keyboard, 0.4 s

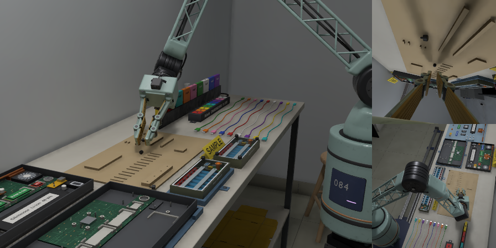R -124 418 1299, -19 54 -82, 98 4 -20, 20. Base. Camera 1299, 1 28 96, 100 -2 0

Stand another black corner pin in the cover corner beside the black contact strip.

> a4 f7 w2 k1 e2 l3
